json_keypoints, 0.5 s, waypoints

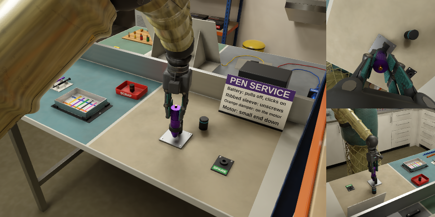R 832 -260 123, 0 1 -100, 31 -95 -1, 30. Base. Camera 193 -623 632, 69 45 -56, 55 -84 1
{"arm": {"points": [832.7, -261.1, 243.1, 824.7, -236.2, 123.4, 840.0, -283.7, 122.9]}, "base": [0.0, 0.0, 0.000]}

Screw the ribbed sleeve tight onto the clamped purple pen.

{"arm": {"points": [833.1, -260.9, 245.1, 848.5, -243.8, 125.1, 816.1, -276.0, 125.1]}, "base": [0.1, 0.0, 0.001]}
